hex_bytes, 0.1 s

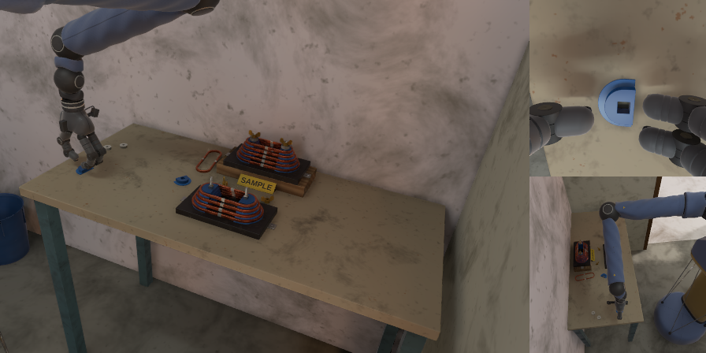R -505 674 1141, 0 100 1, 87 0 -50, 38, tips 0 -31 158, 15 29 160, -15 29 160. Base. Camera 702, 4 51 86, 100 -9 0

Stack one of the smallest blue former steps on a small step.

7FA80384B800800800C02800800800800800800800800800800800800
